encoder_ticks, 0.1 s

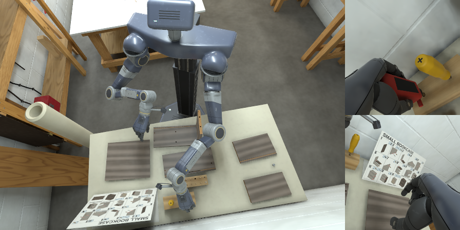R joints 31 49 -85 124 2 -99 67, 449 -62 1045, 29 0 -96, 96 -1 29, 33, tips 16 14 125, 15 79 125, 7 44 74, -10 40 66, -22 40 59. L joints 18 62 -56 46 13 -74 49, 694 268 937, -9 16 -98, -87 -49 0, 35, tips 15 -20 124, 20 -70 125, 3 -70 125, -13 -62 121, -28 -66 109. Torso joints 653. Base. Camera 650 270 2031, -35 -21 -91, -35 93 -8
2406,2608,1076,3462,2068,916,2807,33,16,14,125,15,79,125,7,44,74,-10,40,66,-22,40,59,2247,2755,1411,2569,2191,1205,2607,35,15,-20,124,20,-70,125,3,-70,125,-13,-62,121,-28,-66,109,653,0,0,2048

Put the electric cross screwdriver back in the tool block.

2407,2608,1077,3463,2069,915,2806,32,16,14,125,15,79,126,7,44,74,-10,40,66,-22,40,59,2247,2756,1411,2569,2192,1203,2607,20,17,-58,111,19,-43,115,4,-53,118,-12,-59,120,-28,-65,109,653,0,0,2048
